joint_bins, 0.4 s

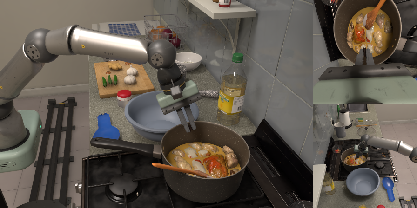R joints 33 41 5 52 -4 64 62, 665 -373 163, 34 -21 -92, -94 -2 -34, 8. Torso joints 449. Camera 434 -1007 649, 18 83 -53, 98 -20 0

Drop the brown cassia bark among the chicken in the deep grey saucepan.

127 156 126 102 129 125 126 13 128
